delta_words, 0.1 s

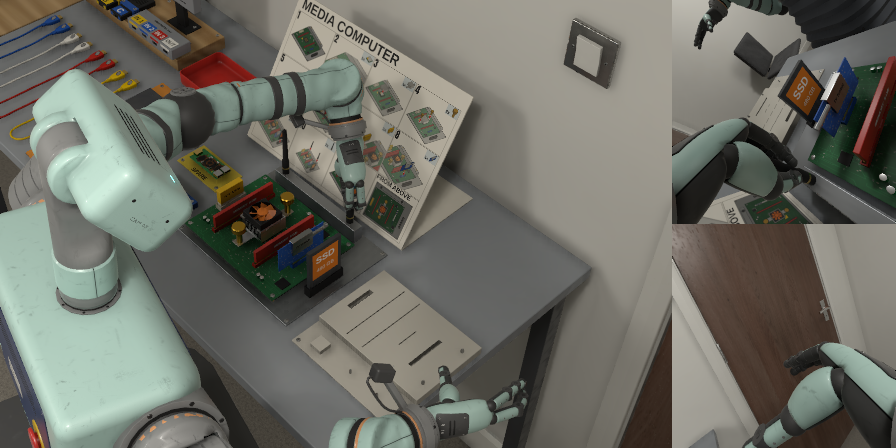R 195 1049 740, 34 34 87, 94 -11 -32, 81, tips 13 -10 103, 18 89 104, 3 90 105. L 35 1222 1235, 0 100 0, -32 0 95, 4, tips 14 -32 104, 18 -48 105, 3 -48 104. Base. Camera 1306, 1 72 69, 100 -1 0

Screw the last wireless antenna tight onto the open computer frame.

R left 1 up 1 away 1 L left 1 ccw 24 open 12t499507501i499496501m500494501 B500500500
